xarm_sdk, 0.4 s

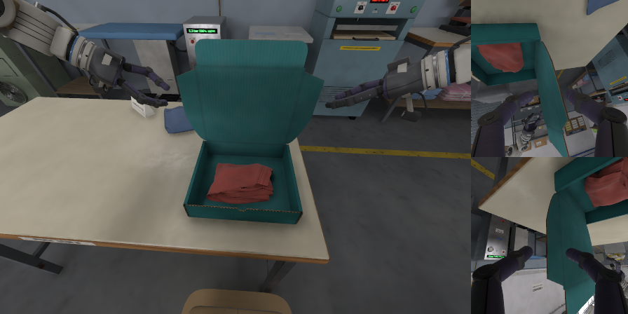R 536 -222 244, 47 65 -60, -78 62 6, 45, tips 0 -31 146, 0 31 147. L 543 219 244, 26 -73 -63, 96 17 20, 45, tips 0 31 146, 0 -30 147. Base. Camera 115 5 456, 70 4 -71, 6 -100 0
right.set_servo_cartesian([535.6, -221.9, 244.3, 174.5, 53.3, -133.0])
right.set_gripper_position(305)
right.move_thumb(0.0, -31.3, 146.4)
right.move_index(0.0, 30.6, 146.7)
left.set_servo_cartesian([542.7, 218.7, 244.3, 162.2, 48.9, 86.5])
left.set_gripper_position(301)
left.move_thumb(0.0, 31.0, 146.0)
left.move_index(0.0, -30.2, 146.7)
base.move(0.0, 0.0, 0.0)

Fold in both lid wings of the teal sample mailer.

right.set_servo_cartesian([551.7, -223.4, 252.5, 176.9, 57.2, -125.9])
right.set_gripper_position(306)
right.move_thumb(0.0, -30.6, 146.3)
right.move_index(0.0, 30.7, 146.6)
left.set_servo_cartesian([558.4, 218.2, 253.1, 170.3, 55.5, 101.6])
left.move_thumb(0.0, 30.8, 146.0)
left.move_index(0.0, -31.0, 146.6)
base.move(0.0, -0.2, 0.0)
